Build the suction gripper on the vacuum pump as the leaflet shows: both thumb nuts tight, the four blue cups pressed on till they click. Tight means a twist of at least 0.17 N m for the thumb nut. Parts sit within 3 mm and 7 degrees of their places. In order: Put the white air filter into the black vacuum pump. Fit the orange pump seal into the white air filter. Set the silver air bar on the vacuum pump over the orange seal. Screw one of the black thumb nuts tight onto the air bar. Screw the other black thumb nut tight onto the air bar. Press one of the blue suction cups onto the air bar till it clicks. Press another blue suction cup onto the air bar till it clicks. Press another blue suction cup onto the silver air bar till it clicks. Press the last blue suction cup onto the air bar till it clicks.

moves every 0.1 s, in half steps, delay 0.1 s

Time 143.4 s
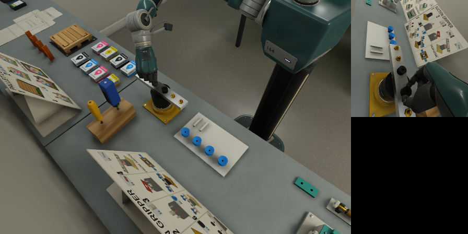C555 R469654400500600500514500401009t514530624i515563625m507544563r490542556l478541551e499590494

hold
hold
R504496499500488502500t502511497i502489497r500501500e496510498
R504496499500470502500t501504499i501496499
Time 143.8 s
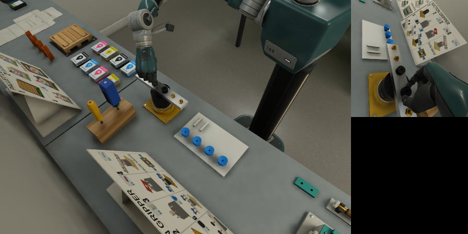C555 R469654400500600500512500401009t514529624i515563625m507544563r490542556l478541551e499590495

R504496501500438500500t500499500i500501500r500499500
R504496499502408500500t499499500i500501500r500499500
R504498499500392500500t499498500i500501500
R504500499500386500500t499497500i500502500
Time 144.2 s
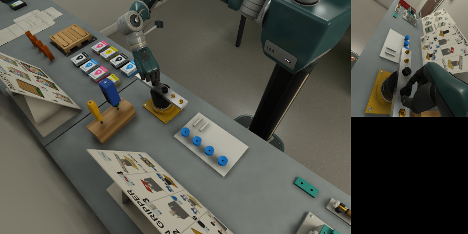C555 R469653400499600500557501418012t515528624i515565626m507544563r490541556l478541551e495591489

R504502501500386500500t499496500i500505500m500500502r500500501l500499501
R506502499502386500500m500499506r500500504l501497503
R506502501502386500500r500499504l501498505e476490400
R504500501502386502500t501500500m500500506r500499507
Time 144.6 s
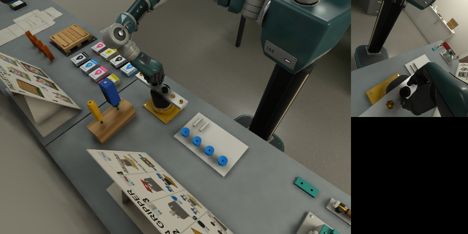C555 R469653400500600499598500481018t514524624i515569626m507544566r490541559l478539553e487592470

R504500502502386502500m500500506l500500502
R503500504504388502500m500500502r500500504l500500504e494488433
R501500504504388502500m500500502r500500502
R502500502502386502500m499500502r500500502l501500502e504472456
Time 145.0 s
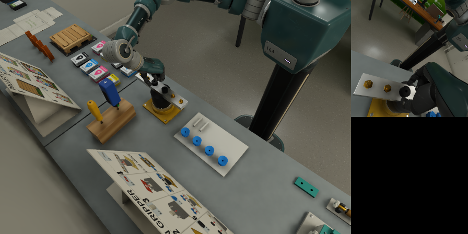C555 R469653400500600499583500556018t515524624i515570626m507543572r490540565l478539558e485589455

R502502502502386502500l500500501e510456467
R502498502502386502500
R502498502502386502500e510466501
R502500502502388502500
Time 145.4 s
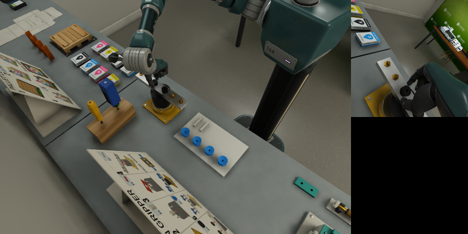C555 R469653401500600500519500598018t515524624i515570626m506543574r490540566l478539559e486582449

R502500502500388502500l501500500
R502498500500388500500e508484547
R502498500500388500500
R502498498500388502500
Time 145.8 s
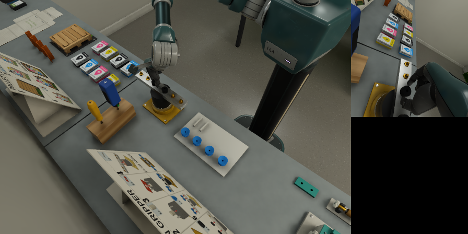C555 R469653401500600500444500583018t515524624i515570626m506543574r490540566l479539559e488578455

R502500500500388502500
R502498500500388500500e518532609
R502498500500388500500
R502500498498388500500e533566623
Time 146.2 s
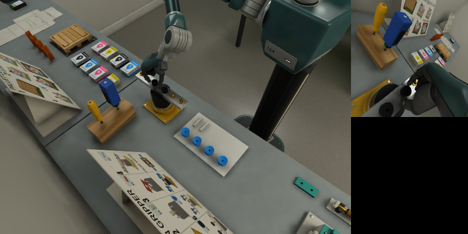C555 R469653401500600501402500519018t515524624i515570626m506543574r490540566l479539559e491579472

R502498498498388502500
R500498500498392502500
R500496500498400502500
R500498498498408500500
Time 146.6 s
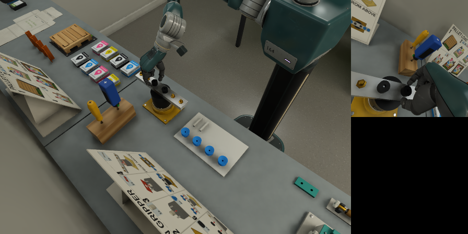C555 R469653401499600501416500446018t515524624i515570626m506543574r490540566l479539559e498591493

R500498498498426500500
R500498498496458499500
hold
hold
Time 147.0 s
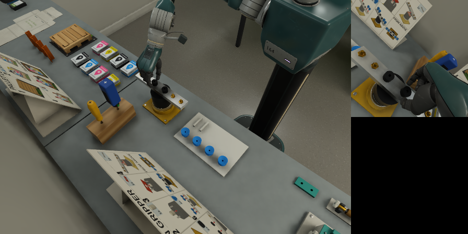C555 R469653400499600500446500416018t515524624i515570626m506543574r490540566l479539559e502595500

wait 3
R502500500
R504500501502500500500
R504500501
hold
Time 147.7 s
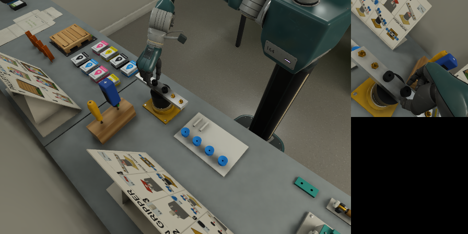C555 R469653401500600500445500416018t515524624i515570626m506543574r490540566l479539559e503595500

hold
R500500498t500505500i500494500
R500500498500504500500
R502500498500522500500t500505500i500494500
R504500501500546500500t500502500i500493500
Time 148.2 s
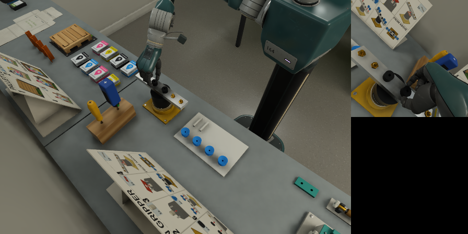C555 R469654400500600500445500417012t515527624i516566626m506543574r490540566l479539559e502595500

R504500501500572500500t500499500i500493500
R502500498500590500500t501505499i500493498r500500499e471496460
R502500498502602500500t502511497i502489496m500500497r500500497l500501498
R504502501502612500500t502516495i502485494l501500497
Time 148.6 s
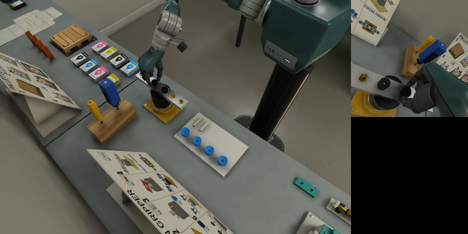C555 R468653400500600500415500448011t514527625i515563627m506543574r490540566l479539559e499594495

R504500501502618500500i502486495r500500497l501500497
R504500499502620500500t502516496i502485495m501500497r500500497l501500498e458468384
R504498499502620500500r500500497l500500498
R504498499502620500500t503515496m500500497r500500497l500500498e477476396
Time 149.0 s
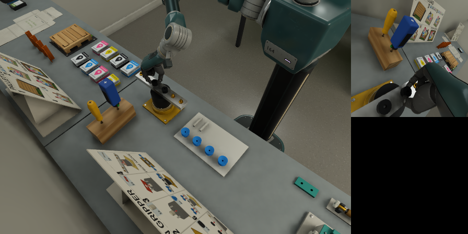C555 R468654401500600499403500524009t514529624i515562625m506543571r490540562l479539556e490589476

R504500499502622498500m500500497r500500497l500500498
R504498499502622498500e488500422
R504498499502620498500m500500497r500501498l500501498
R504498499500620498500
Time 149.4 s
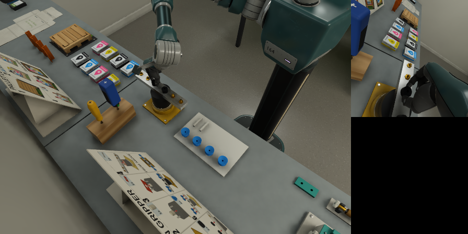C555 R469654401499600500453500588009t514529624i515563626m507544567r490540559l479539554e486587457

R504498499500620498500t503515496m500500497r500501498e496512469
R504498497500620498500
R504498497500620500500m500501498r499501499l500501499
R502498496498620500500
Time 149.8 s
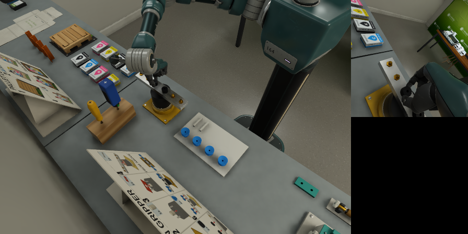C555 R469654401499600501532500595009t515529624i515563626m507544564r490541557l479540552e484590451

R502496498498620500500
R502498498498620500500t501514496r500502499l500501499e502508547
R502496498498620500500
R502496498498620500500
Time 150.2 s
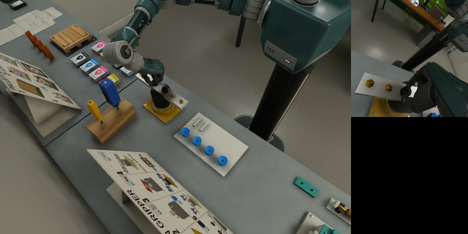C555 R469654400499600501591500541009t515530624i515563626m507545563r490542556l478541551e484593456

R500496498498620498500
R500496498498622500500
R500496498498622500500
R502496500498620502500e543500606
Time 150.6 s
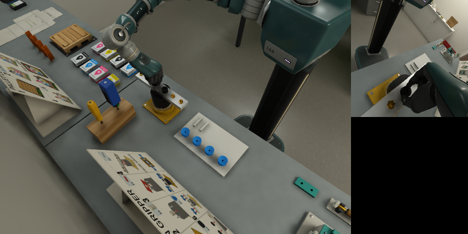C555 R469654400500600501592501460009t515530624i515563626m507545563r490543556l478542551e488594473

R500496500498616500500
R500496500498614502500
R502496498498592502500
R502494498496550501500
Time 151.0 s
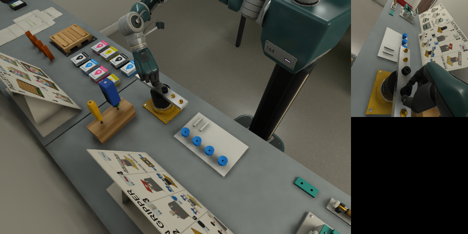C555 R469654400500600502534501406009t515530624i515563626m507545563r490543556l478542551e496595491

R502494498498516500500
hold
hold
R502496498500488502500t501512497i502487496
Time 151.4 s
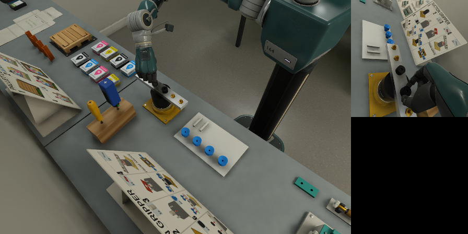C555 R469654400501600500512500401009t515529624i515563626m507545563r490543556l478542551e499595496

R502496498500472502500t500505499i501495499
R502496498500438502500t500499500i500501500
R504496499500408500500t499499500i500501500
R504498499500392500500t499498500i500502500e456496416
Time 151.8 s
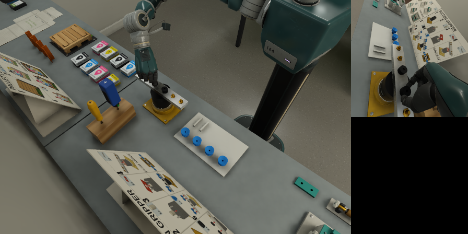C555 R469654400499600500532501405010t516529624i515564626m507545563r490543556l478542551e497595492

R504500499500388500500t499498500i500502500
R506500501500386500500t499495500i500506500m500500501r500499501l500500501
R506502501502386500500t500497500m500499505r500498504l500498504e469494399
R506502501502386500500i500503500m500498507r500499503l501497504
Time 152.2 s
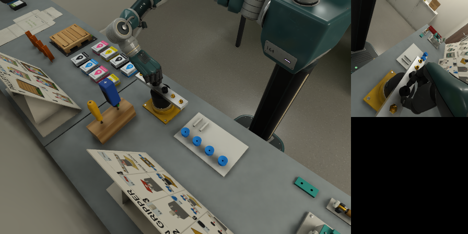C555 R469653400499600499589500454015t515526625i515567626m507545563r490543556l478542551e489594475

R506500501502386502500m500499507r500499506l501499503
R506502503502386502500m500500506l501498503
R504502502504386502500m499501504l501498503e496474425
R502500502504386502500r500500502l501499503e504450434
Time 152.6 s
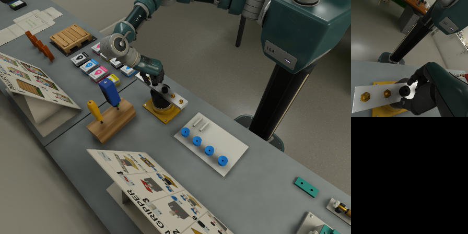C555 R469653400500600498595501530018t515524625i515570626m507543571r490541562l478540555e485593459

R502498502504386502500m500500502r500500502e508448451
R503498504502386502500r500500502
R504500502502388502500m500500501l500500501e510462485
R502500502502388502500r500499501e512458498
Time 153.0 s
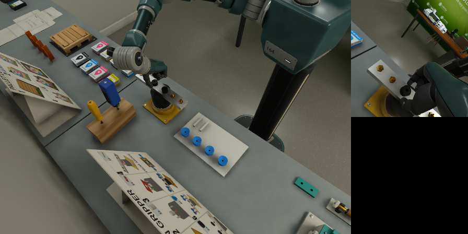C555 R469653400500600499546500589018t515524625i515570626m506543574r490541565l479538558e485585450

R502498500502388500500l500501501
R502498500502388500500
R500500500500388500500e508484547
R502500500500388500500e508494566
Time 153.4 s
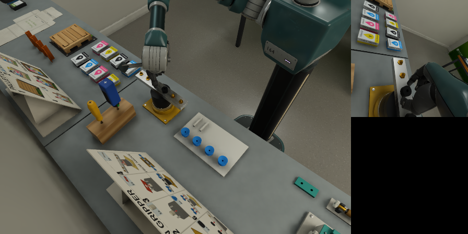C555 R469653401500600500470500596018t515524625i515570626m506543574r490540566l479539559e488578452

R502498500500388500500
R502498500500388502500
R502498500498386502500e518536611
R502500498498386500500
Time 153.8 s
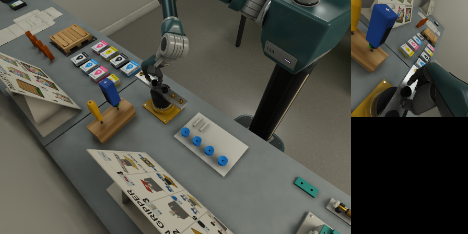C555 R468653401500600501412500547018t515524625i515570626m506543574r490540566l479539559e490578467

R502500500500388500500
R502498498500390502500e540562612
R502498498498392502500
R500498500498400500500
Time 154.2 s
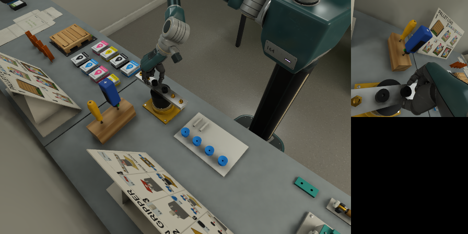C555 R469653400500600501404500471018t515524625i515570626m506543574r490540566l479539559e496588489

R500498500498408500500
R500496498496426499500
R500498498496458499500
hold
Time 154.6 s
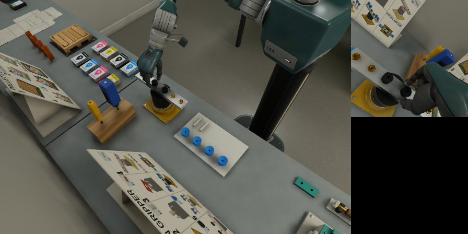C555 R469653400499600501441500420018t515524625i515570626m506543574r490540566l479539559e502595500

hold
hold
R504500502t500505500i500493500
R504502502500504500500
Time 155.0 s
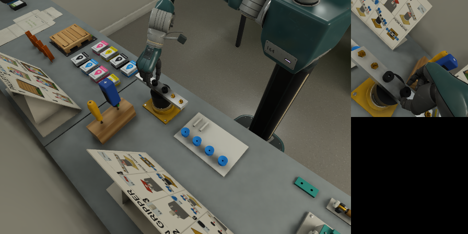C555 R469653400499600500446500416018t515524625i515570626m506543574r490540566l479539559e502595500

R504502502502522498500t500505500i500492499
R504500501502546498500t500505500i501492499
R504500499502574500500t500502500i500497499e481498475
R504500501500594500500t501505499i501492498m500500499
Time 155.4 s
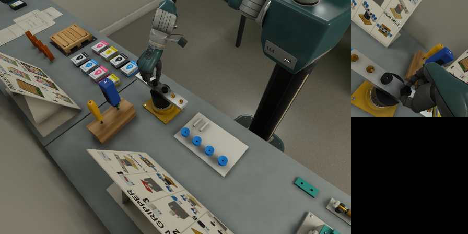C555 R469654401500600500429501429010t515529625i516564626m506543574r490540566l479539559e502595499

R504502501500608500500t501510497i501487496m500500497r500500497l500500498
R504500501502614500500t502514496i502483495
R504500499502618500500m500500497r500500497l501500497
R504500501502620500500m500500497r500500497e458474384
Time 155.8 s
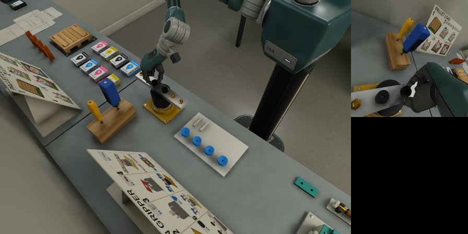C555 R469654401500600500400500495008t515530624i515563626m506543572r490540563l479539558e494592487

R504500501502620500500m500500497r500500497l501501498
R506500499504620499500t502514496m500500497r500500497l500500498e478468390
R506500499502620498500e491454396
R504500499502620498500m500500497r500501497l500500498e500452409
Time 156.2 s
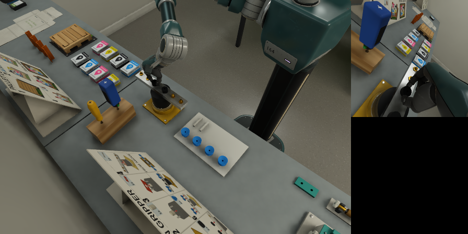C555 R469654401500600499429500570009t515529625i515563626m506544568r490540560l479540555e487587465

R504498499502622498500e501470426
R504498499500622498500m500500497l500501498
R504500499500620500500e496510467
R504498499500618500500t501514496m500501498r499501499l500501498
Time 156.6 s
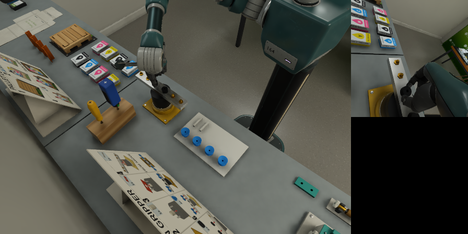C555 R469654401500600500504500600009t515529624i515563626m506544565r490541558l478540553e487581450

R504498499500620500500
R502498498500620498500
R502498498500620500500m500500499r500501499l500501499
R502498498500618500500
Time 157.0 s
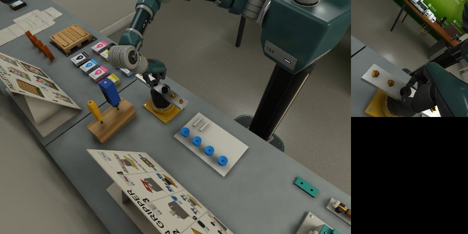C555 R469654401500600501577500564009t515529624i515563626m506545564r490542557l478541551e486585450

R502498498498618500500
R502496500498618500500
R502496500500620500500
R502496500500620500500
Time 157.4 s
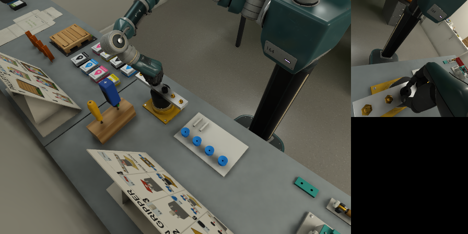C555 R469654400500600501599500488009t515529624i515563626m506545563r490542556l478542550e486588463

R502496500500620500500e533502603
R502496500498618502500
R502496500500616502500e542516596
R502496500500612502500
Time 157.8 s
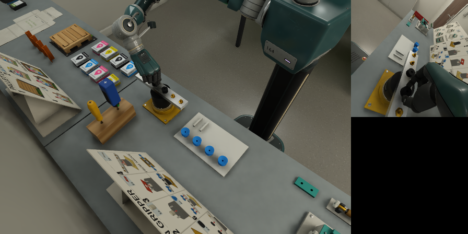C555 R469654400500600501558501419009t514529624i515563626m506545563r490542556l478542550e492589483

R502496500498586502500
R502496500498546502500
Rt507514496r500501500
hold
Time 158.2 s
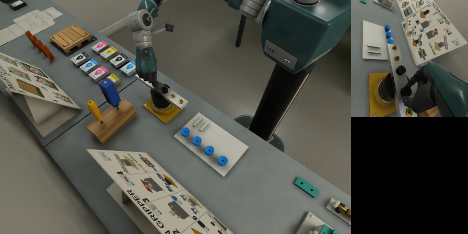C555 R469654400501600500512500401009t511530624i515563626m506545563r490542556l478542550e499591495

hold
R504496501500488502500t505511497i502489496
R504496501500472502500t502503499i501496499e489514489
R504498501502438502500t500499500i500501500
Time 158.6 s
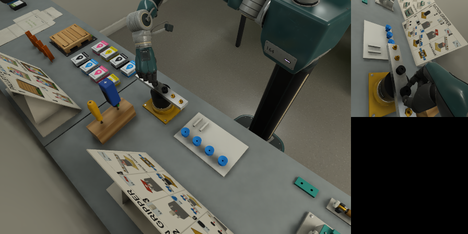C555 R469654400500600500517500401009t513530624i515563626m506545563r490543556l478542550e499591495

R506498499502406500500t499499500
R504498499500388500500t499498500i500500499
R504500499500386500500t499497500i500501500
R504500499500386500500t500494500i500506500m500500502r500499501l500499501e463494398
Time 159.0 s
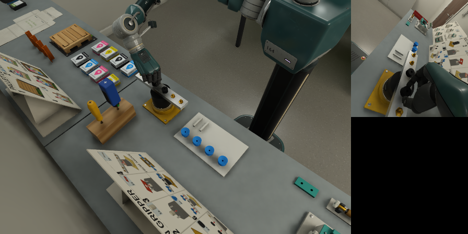C555 R469654401500600500572500431012t512527624i515565626m506545563r490543556l478542550e493593484

R506500499500384500500t501495500i500506500m500498504r500500503l501497503
R504500501502384500500t502498500i500503499m500498507r500499504l500499504e478484400
R504500501502386502500t502500500m500499507r500499503l501498504
R504498501502386502500t502501500i500499500m500501506r500497504l501499505
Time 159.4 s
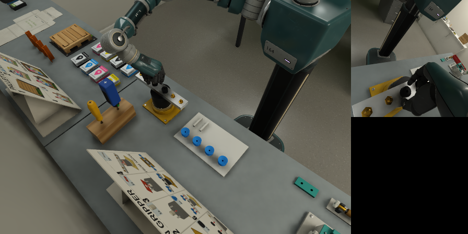C555 R469654400500600499600500503018t513523624i515571625m506543569r490542559l478540554e486591465

R504500502502386502500m500500502r500498504
R502500502502384502500m500500502r500498503l500501503e501478446
R502500502502384502500m500500502r500500502l500500502e506464456
R502498500502384502500r500500502e510452467
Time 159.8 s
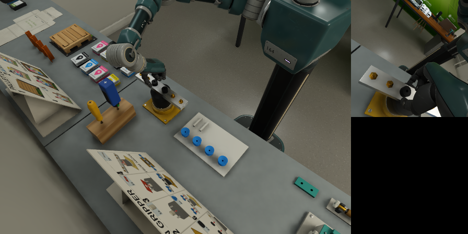C555 R469654401501600499568500573018t515524624i515570626m506543573r490539564l479539558e485589453

R502500502502386502500
R502500502502386502500r500501501e509470505
R502500502500386502500r500501501
R502498500500386502500
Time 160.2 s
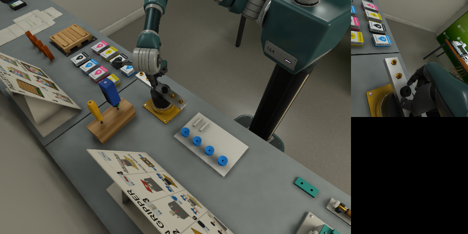C555 R469654401500600500495500600018t515524624i515570626m507543574r490540565l479539559e487581450

R502498500500386502500e508486551
R502498500500386502500
R502498500500386500500
R502500500500386500500
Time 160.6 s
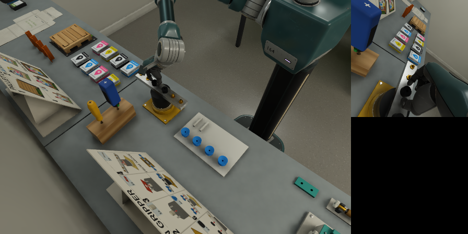C555 R469654401500600500425500566018t515524624i515570626m507543574r490540566l479539559e488578459

R500500500500386500500e522532610
R502500498498386500500e529556623
R502498498498388502500
R502498500498392502500
